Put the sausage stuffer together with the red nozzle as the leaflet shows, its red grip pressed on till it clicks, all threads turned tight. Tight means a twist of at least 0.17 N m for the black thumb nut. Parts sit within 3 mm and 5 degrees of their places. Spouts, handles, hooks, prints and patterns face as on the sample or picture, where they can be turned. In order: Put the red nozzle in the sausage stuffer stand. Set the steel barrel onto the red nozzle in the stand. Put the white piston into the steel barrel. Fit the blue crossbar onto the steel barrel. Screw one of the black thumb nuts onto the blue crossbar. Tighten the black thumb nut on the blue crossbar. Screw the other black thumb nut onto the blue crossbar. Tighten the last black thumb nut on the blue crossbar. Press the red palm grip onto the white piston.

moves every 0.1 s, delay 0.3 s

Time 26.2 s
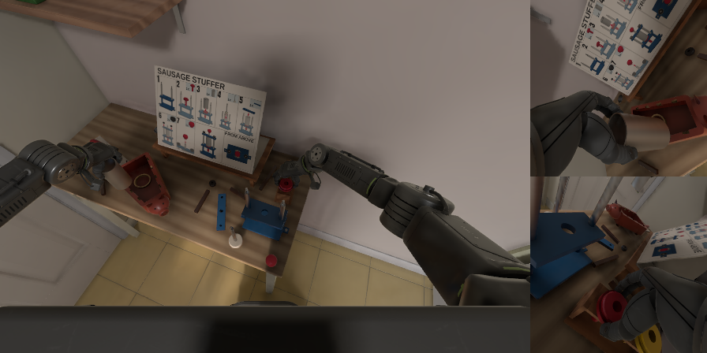C557 R521678356501600499403501525048t513510605i520570606m505570606r492534553l482533549e572599294 L391634342465593510470499404047t513490605i521431605m505431605r491464547l481465543e380577245 E500557

R501462498
R501462499m500489498r500500498l500500498
R501469499
R501480498
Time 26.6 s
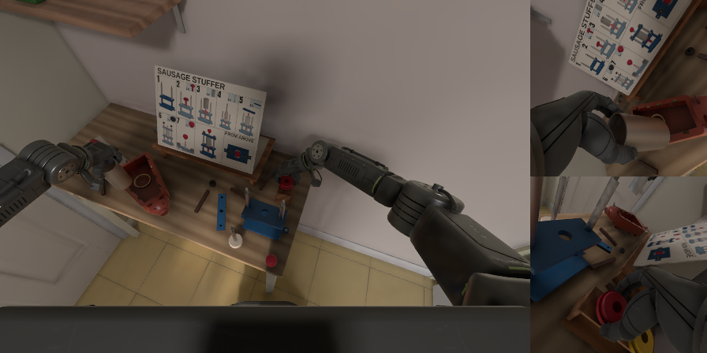C557 R521672356501600500403501525047t513510604i520569605m505569605r492533551l483533546e577597294 L391634342465593510470499404047t513490605i521431605m505431605r491464547l481465543e380577245 E500557

Rr500501498l500501499
hold
hold
hold
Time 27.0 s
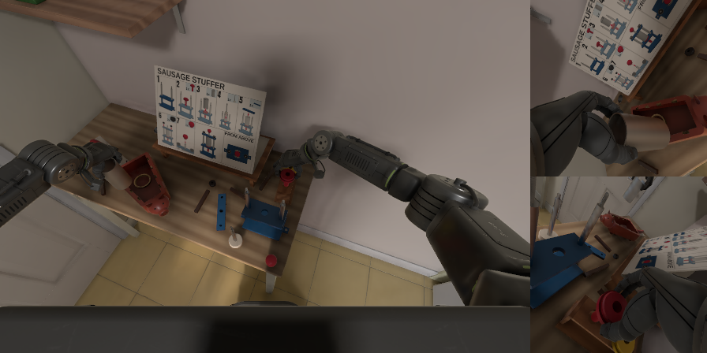C557 R521662356501600500403501525047t513510604i520569605m505569605r492533549l482533545e583593294 L391634342465593510470499404047t513490605i521431605m505431605r491464547l481465543e380577245 E500557

R500491496500498501500r500501499l500501499e503494503
R498484491500495501500
R492479480500489500500
R486480468500483500500
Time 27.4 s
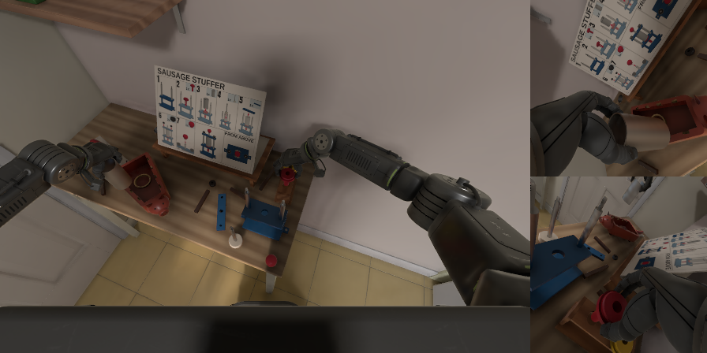C557 R521661356501600499403501525047t513510604i520569605m505569605r492534548l482534544e583593294 L391634342465593510470499404047t513490605i521431605m505431605r491464547l481465543e380577245 E500557

R481483460500479500500r499501500
R478487457500477500500
R477490456500476500500
R477494456500476500500
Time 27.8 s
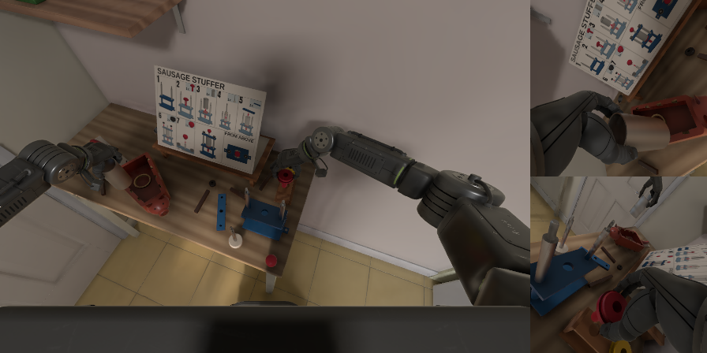C557 R518655349500600500401501512047t513510604i520569605m505569605r492535547l482535543e586590294 L391634342465593510470499404047t513490605i521431605m505431605r491464547l481465543e380577245 E500557

R475497457500477501500
R475501460500479501500
R478506471499483500500
R483509483499488500500
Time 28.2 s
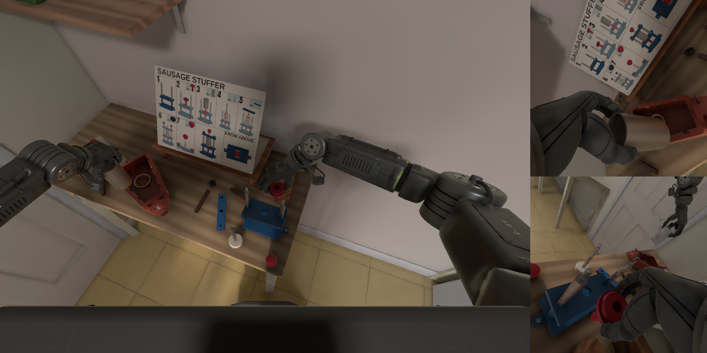C557 R510652335501600501401501486047t513510604i520569605m505569605r491536547l482535543e587591294 L391634342465593510470499404047t513490605i521431605m505431605r491464547l481465543e380577245 E500557

R490508493500493500500
hold
hold
hold
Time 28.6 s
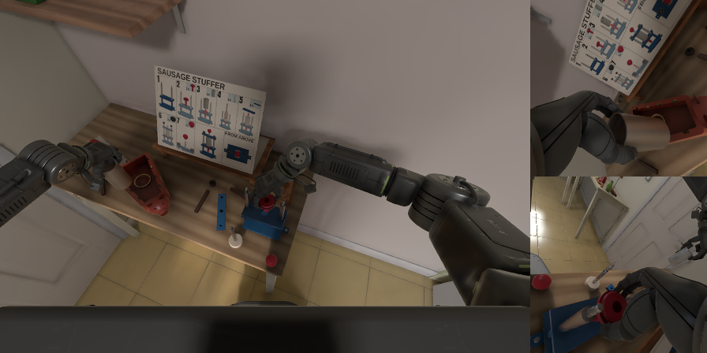C557 R503654327501600500405500468047t513510604i520569605m505569605r491536547l482535543e583593295 L391634342465593510470499404047t513490605i521431605m505431605r491464547l481465543e380577245 E500557

hold
hold
R501500498499500500500
R501501498
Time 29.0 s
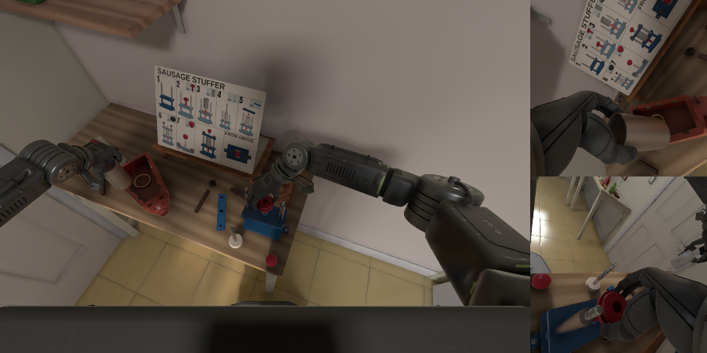C557 R502655326500600500406501466047t513510604i520569605m505569605r491536547l482535543e581593295 L391634342465593510470499404047t513490605i521431605m505431605r491464547l481465543e380577245 E500557

R501505498e496499502
R501510499
R501518499
R501524499
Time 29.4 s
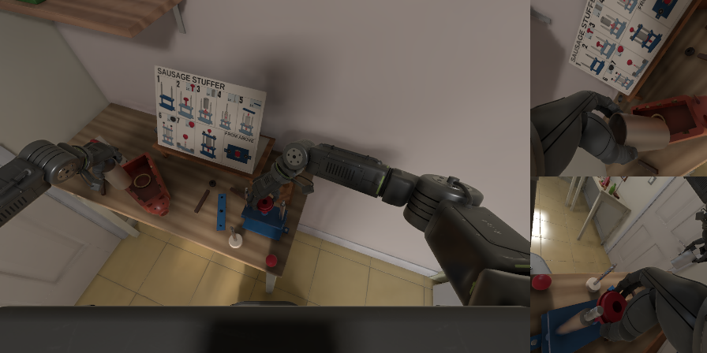C557 R502655326501600500406500466047t513510604i520569605m505569605r491536547l482535543e581594295 L391634342465593510470499404047t513490605i521431605m505431605r491464547l481465543e380577245 E500557

R501527498
R501527498
R501523498
R501520498
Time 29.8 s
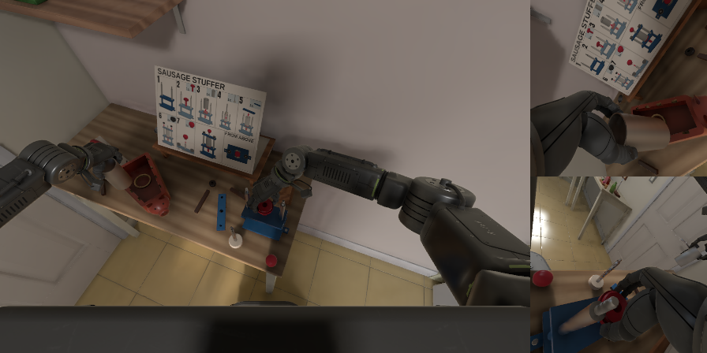C557 R502662326501600499406500466047t513510604i520569605m505569605r491536547l482535543e579595294 L391635342465593510470499404047t513490605i521431605m505431605r491464547l481465543e380578245 E500557

R501513499
R502508499
R501504499
hold
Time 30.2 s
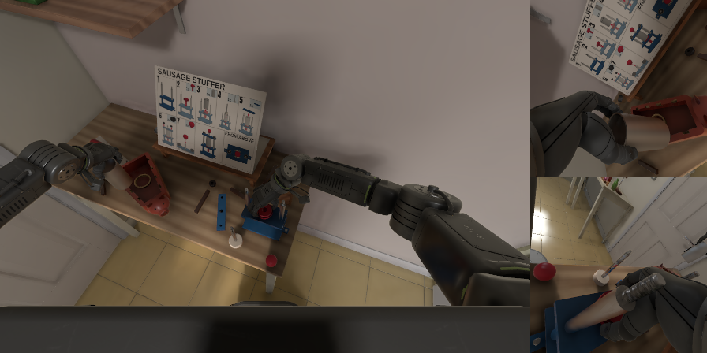C557 R502670326500600499406500466047t513510604i520569605m505569605r491536547l482535543e576598293 L391635342465593510470499404047t513490605i521431605m505431605r491464547l481465543e380578245 E500557

hold
hold
Rt501511499i499494500m500494499
R501499499t500501500i500500501m500500501
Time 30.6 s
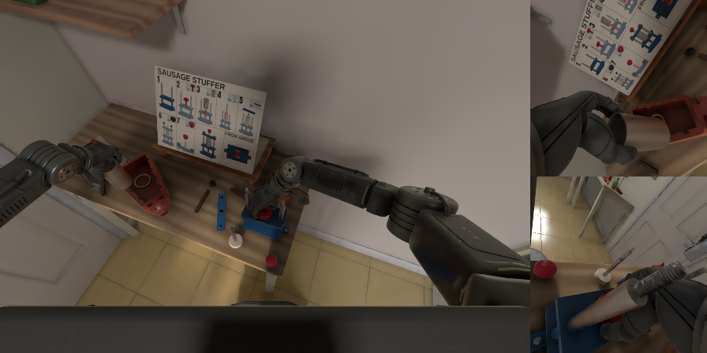C557 R502671326500600499406500466047t513510604i520569605m505569605r491536547l482535543e575599292 L391634342465593510470499404047t513490605i521431605m505431605r491464547l481465543e380578245 E500557

Rt500499500i500501500m500501500
Rt500499500i500502500m500502500
Rt500499500i500502500m500503500
R501497498t500498500i500503500m500503500 L503498498
R501489498t500495500i500504500m500506500r500500501l500500501 L510498496500501500500
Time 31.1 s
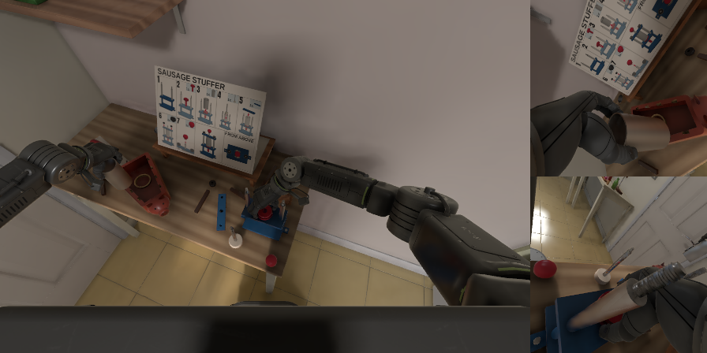C557 R502671326500600499406500466050t513507604i520570606m505570606r491536547l482535543e575599292 L391635342465593510470499404047t513490605i521431605m505431605r491464547l481465543e380578245 E500557

R502478498t500496500m500504500r500498505l501498505 L521499493500503500500
R501461499t500498500m500502500r500499504l500499504 L537501489500505500500
R502447499l500499502e519478511 L551502485500508499500
R503436499503500500500r500500502l500500501 L561502481500510499500
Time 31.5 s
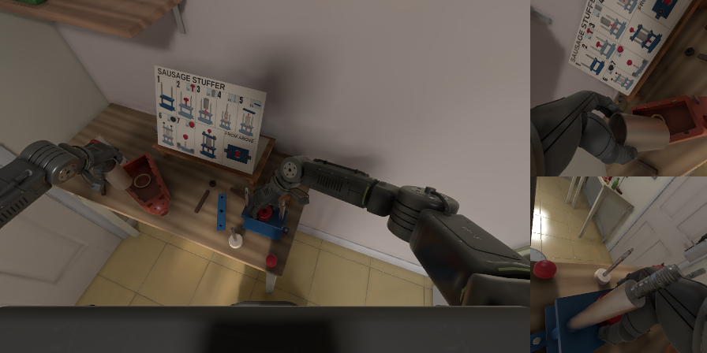C557 R502670326501600500406500466056t513505605i520574606m505574605r491536547l482535543e575599292 L391635342465593510470499405047t513490605i521431605m505431605r491464547l481465543e380578245 E500557

R508433499505500500500l501500501 L564501478500511499500
R518436501508500501500 L565499475500512499500
R529443503509500501500r500500502l500500501 L565498473500513499500
R543453505510500501500l500500501 L565496471500514499500
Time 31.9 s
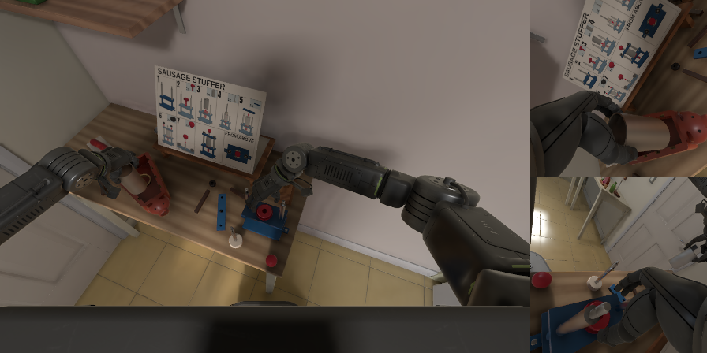C557 R502655326501600501406501466060t513503604i520575606m505576605r491534552l481533547e582593295 L405636338466593512463499407047t513490605i521431605m505431605r491464547l481465543e382581244 E500557

R555464507511500501500r500500502l500500501 L564495470500514500500
R564476508511500501500l500500501 L563494469500514500500
R567488508512500501500e546481469 L563493468500514500500
R565506506512500501500l501500501e540487466 L563493468500513500500
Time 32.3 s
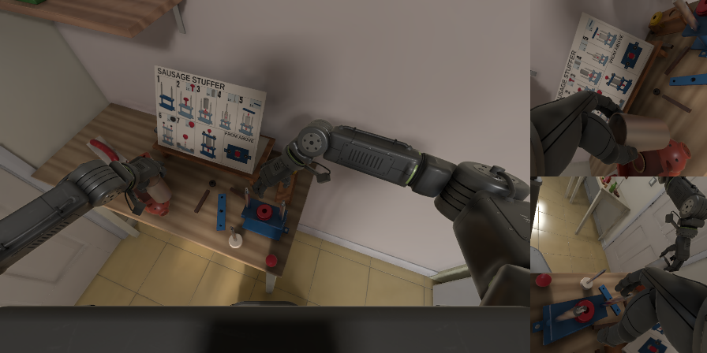C557 R509636328500599511406503466060t513503604i520575606m505576605r491534554l482533548e593584295 L427636331469594517450499413047t513490605i521431605m505431605r491464547l481465543e384586243 E500557

R561522504512500501500e533493465 L563494469500513500500
R552538500510500500500e524501468 L564497475500513500500
R543546497509500500500 L565501482500512500500
R531543496508500500500 L566507491500511500500
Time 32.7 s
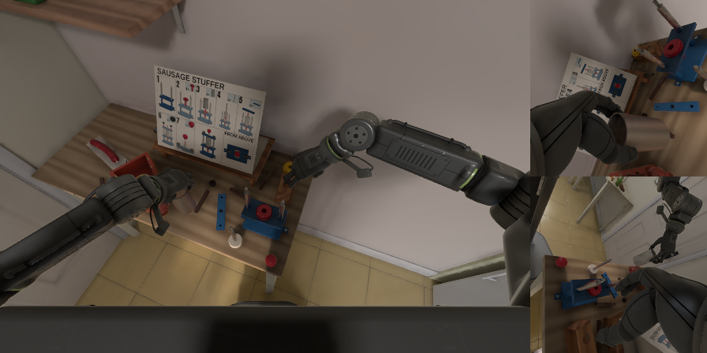C557 R530631332498597524406506467060t513503604i520575606m505576605r491534555l482533549e609578285 L447634322471593522437499422047t513490605i521431605m505431605r491464547l481465543e388594244 E500557

R521534496506500500500 L566512500500509500500
R512520498 L565516508500506500500
R505510498 L563519513
L560521518
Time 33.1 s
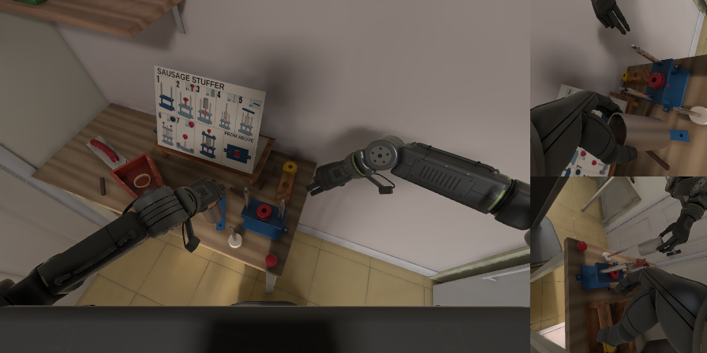C557 R545644333497594534406509468060t513503604i520575606m505576605r491534555l482533550e615579276 L468635316474593525427499431047t513490605i521431605m505431605r491464547l481465543e400606249 E500557

L555521520
L544518519t501475495i497514498m501513497
L531513514
L517507508
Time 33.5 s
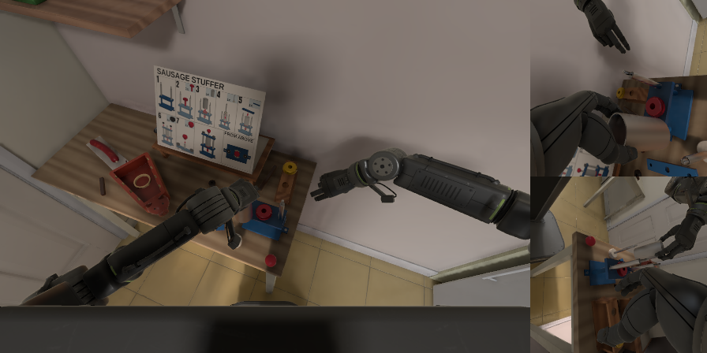C557 R548649332497593537406510468060t513503604i520575606m505576605r491534555l482533550e616580273 L489642320475593526424498435047t513490605i521431605m505431605r491464547l481465543e418616257 E500557

hold
hold
L499499499
hold
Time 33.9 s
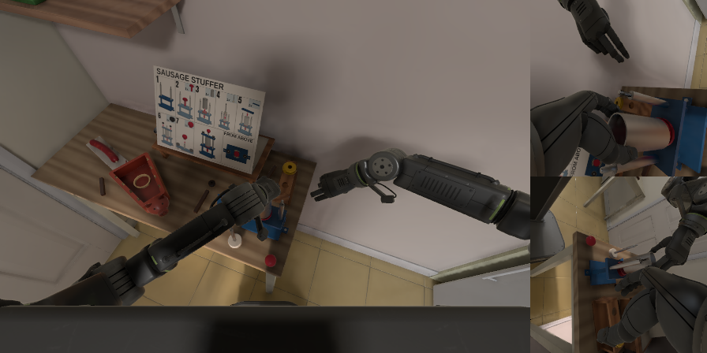C557 R547649332497593537406510468060t513503604i520575606m505576605r491534555l482533550e615580273 L501647325475593526424498435047t513491605i520431605m506431605r491464547l481465543e430619262 E500557

hold
hold
hold
R497499499 L497499499
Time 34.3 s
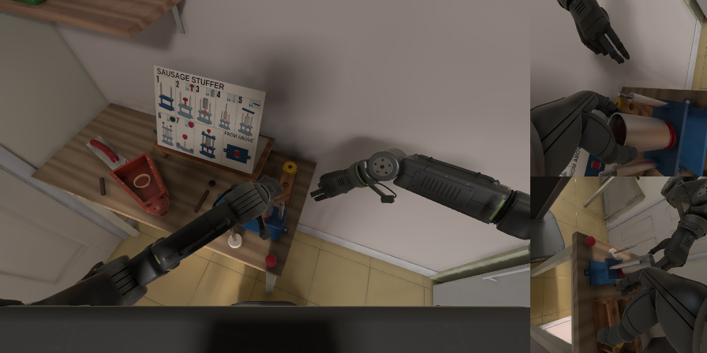C557 R548649332497593537406510468060t513503604i520575606m505576605r491534555l482533550e616580273 L502647326475593527424498435047t513491605i520431605m506431605r491464547l481465543e431619262 E500557

L496499499
hold
hold
hold
hold
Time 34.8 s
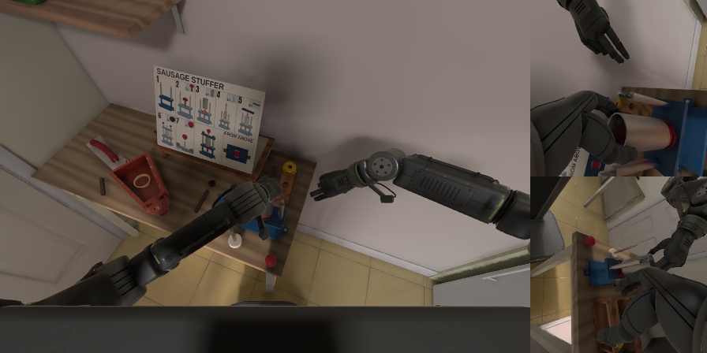C557 R547649332497593537406510468060t513503604i520575606m505576605r491534555l482533550e615581274 L501648326475593526424498435047t513491605i520431605m506431605r491464547l481465543e431619262 E500557

hold
hold
L500499499
L500501499
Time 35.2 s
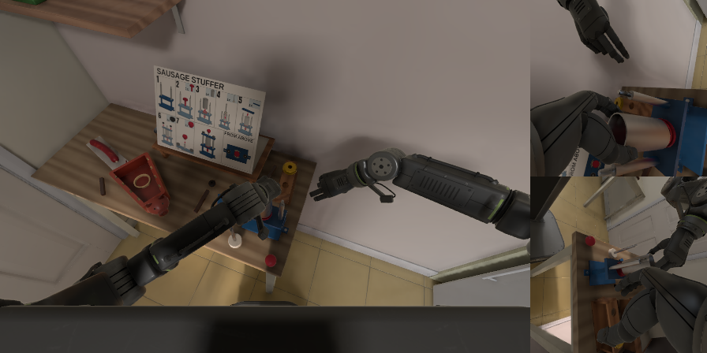C557 R547649332497593537406510468060t513503604i520575606m505576605r491534555l482533550e615581274 L501648326476593526424498435047t513491605i520431605m506431605r491464547l481465543e430619262 E500557

L500503499
L499504499
L499505499
L499505499
L499505499
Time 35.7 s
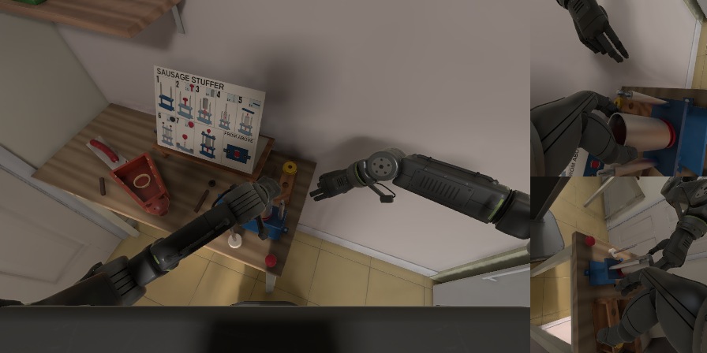C557 R547649332497593537406510468060t513503604i520575606m505576605r491534555l482533550e615581274 L501648326475593526424498435047t513491605i520431605m506431605r491464547l481465543e431619262 E500557

L499504499
hold
hold
L499499498
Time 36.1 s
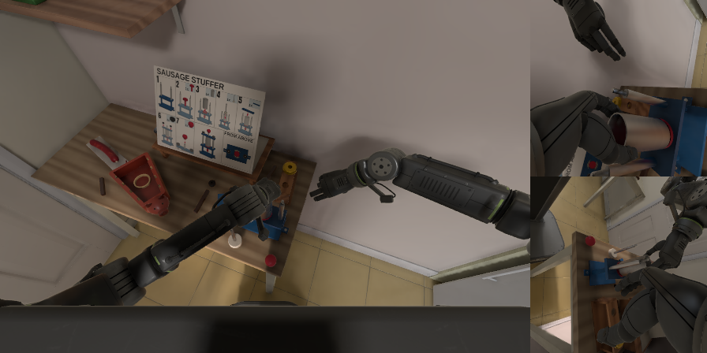C557 R547649332497593537406510468060t513503604i520575606m505576605r491534555l482533550e615581274 L501651326475593526424498435047t513491605i520431605m506431605r491464547l481465543e431619261 E500557

R499499499
Li499513499m499512498
L499500499t501486499i500508500m499507499
Lt500499500i500501500m500501500
L499499499t500501500i500499500m501499500
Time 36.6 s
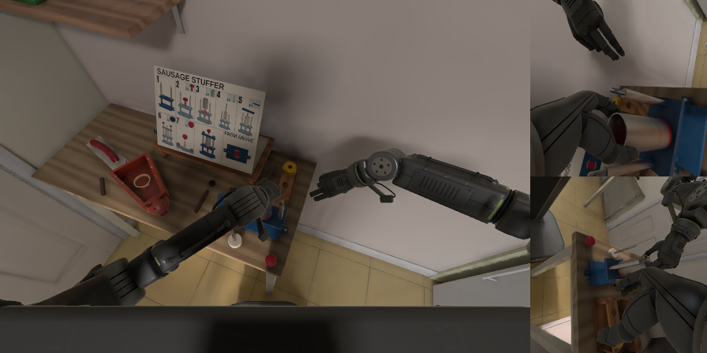C557 R547649332497593537406510468060t513503604i520575606m505576605r491534555l482533550e615581274 L501651326476593527424499435047t513491605i520431605m506431605r491464547l481465543e431619261 E500557

Lt500501500i499498500m501498500
L499499499500500499500t500501500i499498500m501498500
Lt500502500i499498500m500497500
L499497499t500507500i500494500m500494500r500500501l500500501
L499493499t499505500i501495500m499496500r500502505l501502504
L499487499r500501504l500501503
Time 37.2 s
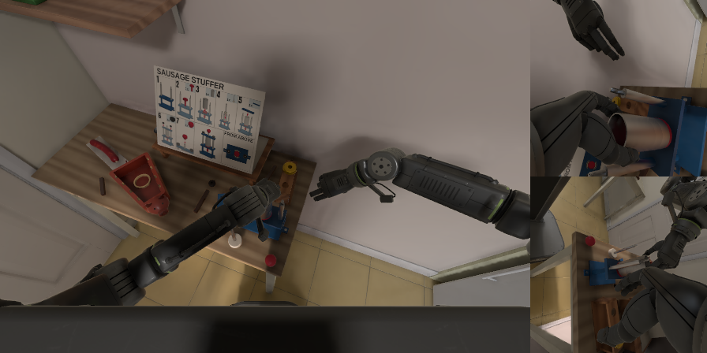C557 R547649332497593537406510468060t513503604i520575606m505576605r491534555l482533550e615581274 L501651326476593527424499435052t513493605i519429606m506428605r491464547l481465543e430619261 E500557

L499481499t499500500r501503504l501501505
L500480499r500501504
Lr500501504l501501503
L499493499l500500501
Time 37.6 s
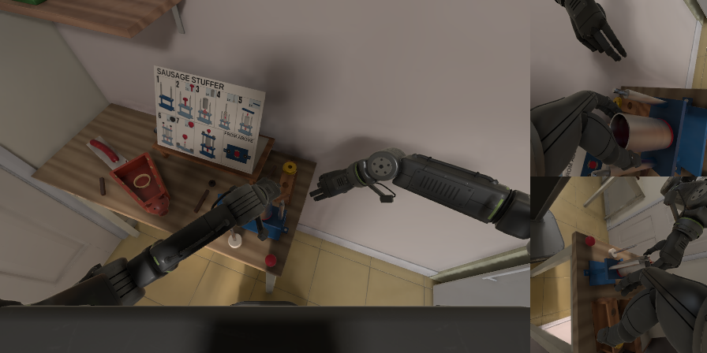C557 R547649332497593537406510468060t513503604i520575606m505576605r491534555l482533550e615581274 L501649326476593527424499435062t513499605i520424606m505424606r491465550l482467546e430619261 E500557

L499497499l500500501
hold
hold
L497493498500499499500i500501500m500502500
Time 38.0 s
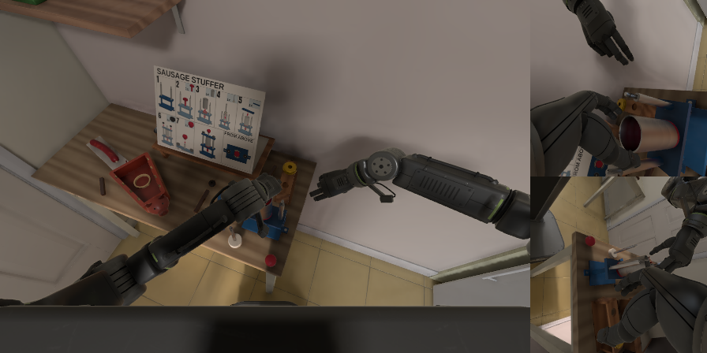C557 R547649332497593537406510468060t513503604i520575606m505576605r491534555l482533550e615581274 L501645326476593527424499435062t512498605i520423606m505424606r491467555l482467549e431619263 E500557

L494487495499497498500t500494500i500507500m500508500
L485486489498493495500t500490500i500511500m500512500
L476489482497490493500t500490500i500511500m500512500
L469493476495486490500t500491500i500510500m500505500
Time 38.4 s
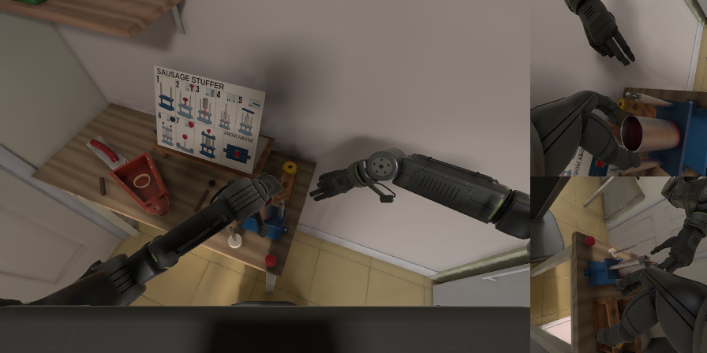C557 R547649332497593537406510468060t513503604i520575606m505576605r491534555l482533550e615581274 L501643326477594526424499435061t512498605i520424606m505425606r491467555l482467550e430618263 E500557

L466497472494484489500t500492500i500505500m500505500
L466500470493483489500t500499499m500503499
L467503470493482489500t501491498i499507499m500508498r500499499l500500499
L468510473493482490500t500499500i500502500m500501500r500499500l501500500
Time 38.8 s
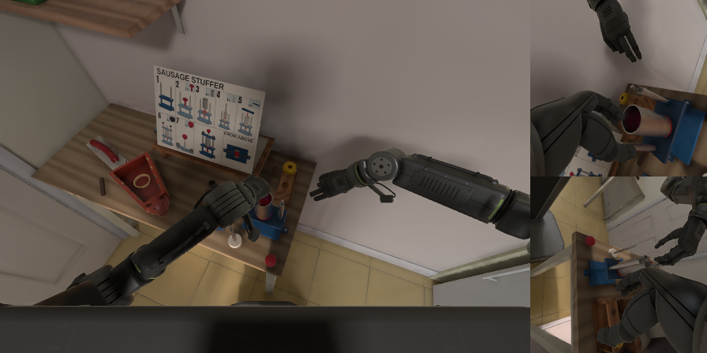C557 R547649332497593537406510468060t513503604i520575606m505576605r491534555l482533550e615581274 L494640320482596520433503426037t513487605i520437606m505437606r491467555l482467550e426619257 E500557

L470519478492481491500t500491499i500504499m500503499
L474531486492482492500t500501501i500497500m500497501r500500501l500500501e486495470
L479539494492484492500
L485538500494488494500
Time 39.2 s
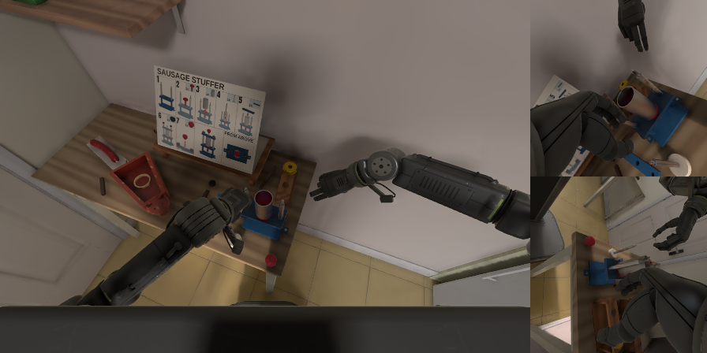C557 R547649332497593537406510468060t513503604i520575606m505576605r491534555l482533550e616581274 L484642311492599510449504414027t513481604i520442605m505442605r491466555l482467549e418618244 E500557

L490531503t500502500
L495519502
hold
hold
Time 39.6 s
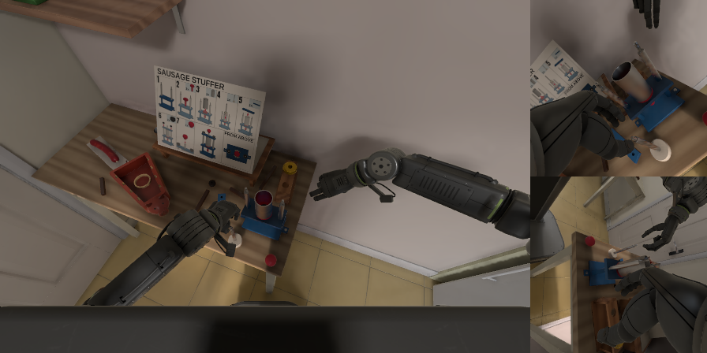C557 R547649332497593537406510468060t513503604i520575606m505576605r491534555l482533550e616581274 L477654309500600501465500406029t513481605i520440605m505440605r492466555l482467550e414617236 E500557

hold
hold
L500507500t500494500i500504500m500505500
L500514500
L500522500i500505500m500505500
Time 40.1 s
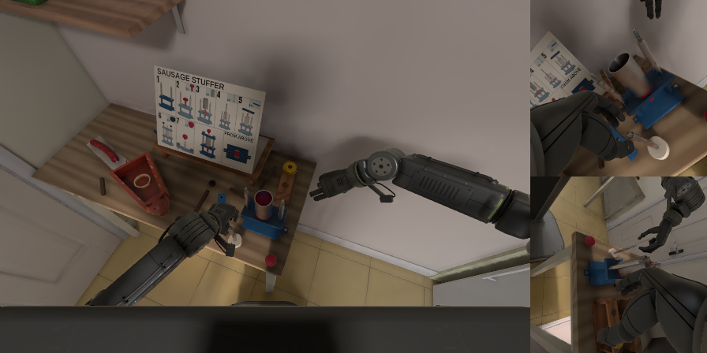C557 R547649332497593537406510468060t513503604i520575606m505576605r491534555l482533550e615581274 L477657309500600500466500406030t513482605i520439605m505440605r492466556l482467550e415617234 E500557

L500525499t500495500i500505500m500505500
L500523499i500505500m500505500
L499518499t500496500i500505500m500505500
L499511499t500495500i500505500m500505500
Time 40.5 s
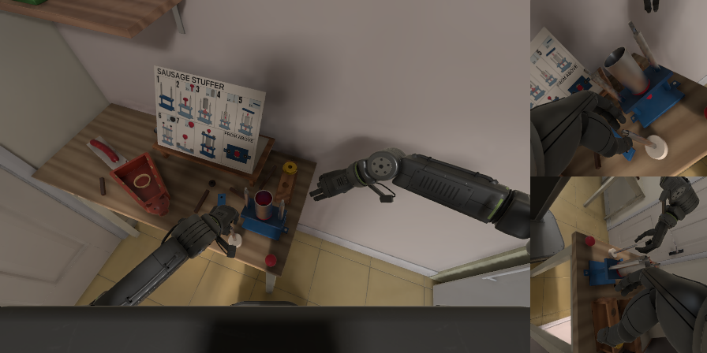C557 R547649332497593537406510468060t513503604i520575606m505576605r491534555l482533550e615581274 L477662310500600500466500406019t513476605i520444605m505445605r492466556l482467550e415618234 E500557

Lt500495500i500505500m500505500
Lt500495500i500505500m500506500
Lt499500500i500505500m500502500
Lt500497499i500502500m500502499
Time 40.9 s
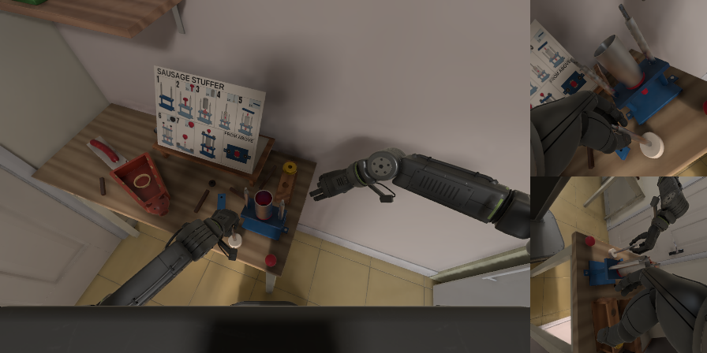C557 R547649332497593537406510468060t513503604i520575606m505576605r491534555l482533550e615581274 L477668310500600500466500406008t513471605i520450605m505451606r492466556l482467550e417618233 E500557

Lt500492498i499502499m500504498r500500499l501500499
Lt501487496i499503498m500505497r500500497l501500498
Lt501485495i499505498m499507497
L499499499t501487495i499506498l501500498
L500497499r500500498l500500498
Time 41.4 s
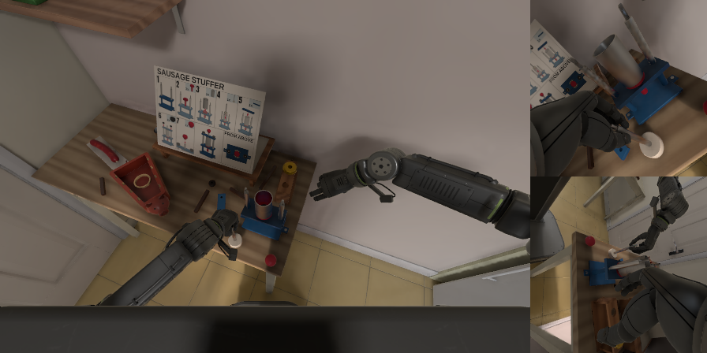C557 R547649332497593537406510468060t513503604i520575606m505576605r491534555l482533550e615581274 L477668310500600500466500406005t513471605i520453606m505453606r492466555l482467550e417618233 E500557

L500492499t500490497i499505498m500506497r500500498
L500488499t500492497m501505497r500500498l500500498
L499485499r500500498
L499486499i499504499r500500498l500499498
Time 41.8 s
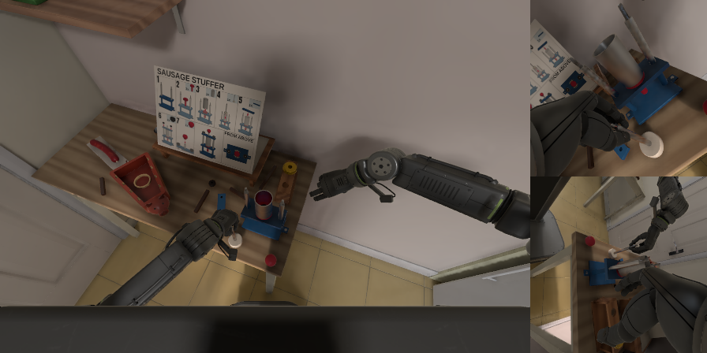C557 R547649332497593537406510468060t513503604i520575606m505576605r491534555l482533550e616581274 L477668310500600500466500406003t513469604i520453606m504453606r492466552l483467547e417618233 E500557

L500489499t500489497r500500498
Lt501488496i499505498m499506497r500499498l500499498
Lt501487496m499507497
Lr500499499
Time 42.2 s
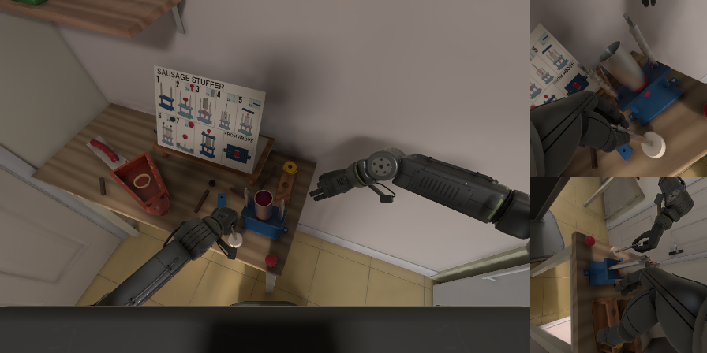C557 R547649332497593537406510468060t513503604i520575606m505576605r491534555l482533550e616581274 L477664310500600500466500406004t513470604i520453605m506453605r492466550l482467545e416618233 E500557

Lr500499499l500499499
Li498506498
L499494499500501500500
L499486499500503500500
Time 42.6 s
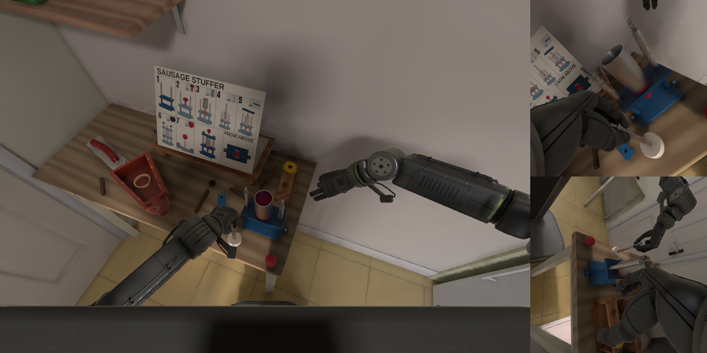C557 R547649332497593537406510468060t513503604i520575606m505576605r491534555l482533550e616581274 L477663310500600500466500406003t513469605i520453605m506453606r492465548l482466543e416618234 E500557

L500471500500507500500
L501456502500511500500
L504444504500516500500
L506437506500520500500e481485541
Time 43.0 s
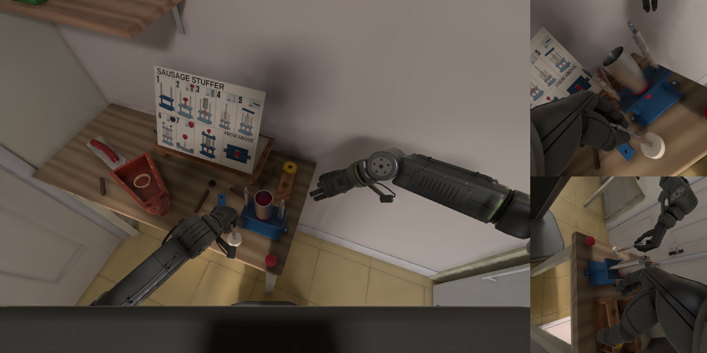C557 R547649332497593537406510468060t513503604i520575606m505576605r491534555l482533550e615581274 L477661310500600500465500406003t513469605i520453605m506453606r492465547l482465543e415618234 E500557

L508435508500522500500e477476555
L510436510500524500500e474466565
L512438512500524500500e475457570
L513440513499524500500e479450570
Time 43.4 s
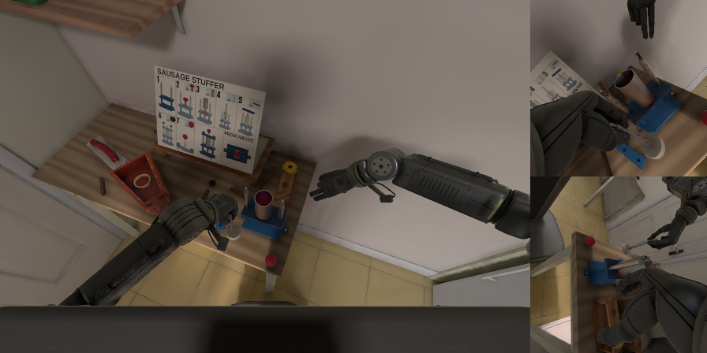C557 R547649332497593537406510468060t513503604i520575606m505576605r491534555l482533550e616581274 L478645311500600500451500413003t513469605i520453605m506453606r492465547l482465543e410614242 E500557

L515441514499523499500e486446567
L518442514499523499500e493444563
L522451514500521499500e502450555
L525466514500518500500e510462545
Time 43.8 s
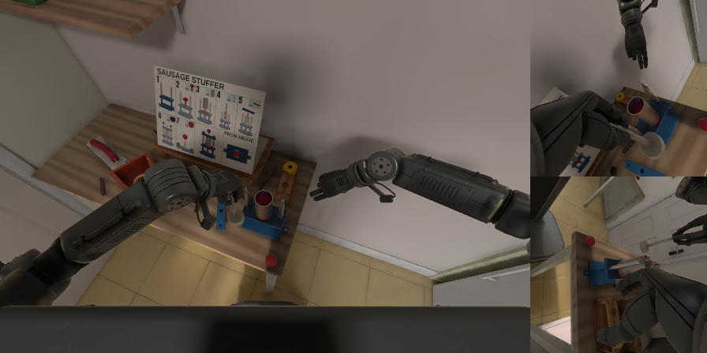C557 R547649332497593537406510468060t513503604i520575606m505576605r491534555l482533550e616581274 L482625315500600501430500429003t513469605i520453605m506453606r492465547l482465543e402602263 E500557

L529488514500516499500e516475535
L533510515499515499500e524490528
L532522515500514499500
L526525514500511500500
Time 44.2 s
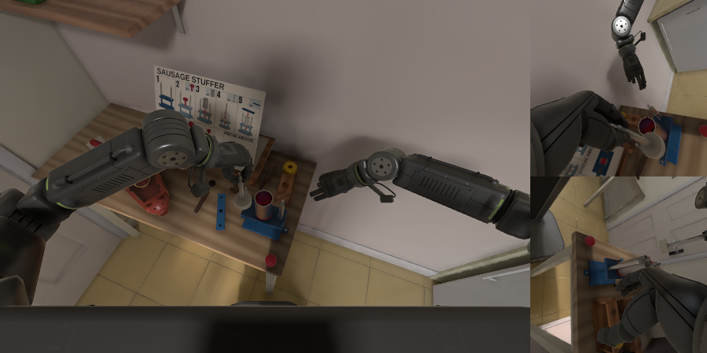C557 R547649332497593537406510468060t513503604i520575606m505576605r491534555l482533550e616581274 L488609320500600501415500448003t513469605i520453605m506453606r492465547l482465543e401586282 E500557

L517519510501507500500
hold
L503504501
hold
